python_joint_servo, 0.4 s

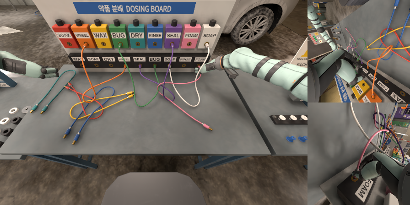R joints 76 64 -73 73 130 -38 -109, 686 -263 917, 81 -2 -59, -17 95 -26, 6, tips 15 33 104, 15 52 92, 4 51 106. L joints 20 75 19 116 127 -88 -68, 473 349 1076, 80 1 -60, 18 95 27, 0, tips 15 -31 91, 15 -48 92, 5 -37 63. Torso joints 216. Base. Head 0 45. Camera 153 1 1329, 59 0 -81, 0 -100 0
right.servo_j([1.324, 1.110, -1.276, 1.272, 2.277, -0.656, -1.901])
right.gripper.move(0.006)
right.move_thumb(0.015, 0.033, 0.104)
right.move_index(0.015, 0.052, 0.092)
right.move_middle(0.004, 0.051, 0.106)
left.servo_j([0.344, 1.305, 0.339, 2.021, 2.222, -1.536, -1.187])
left.gripper.move(0.000)
left.move_thumb(0.015, -0.031, 0.091)
left.move_index(0.015, -0.048, 0.092)
left.move_middle(0.005, -0.037, 0.063)
torso.move(0.216)
base.move(0.000, 0.000, 0.000)
head.move(0.000, 0.785)

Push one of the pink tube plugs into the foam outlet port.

right.servo_j([1.320, 1.053, -1.244, 1.164, 2.312, -0.708, -1.946])
right.gripper.move(0.000)
right.move_thumb(0.017, 0.062, 0.088)
right.move_index(0.016, 0.046, 0.091)
right.move_middle(0.004, 0.040, 0.101)
left.servo_j([0.356, 1.305, 0.324, 2.013, 2.219, -1.535, -1.189])
left.move_thumb(0.014, -0.031, 0.091)
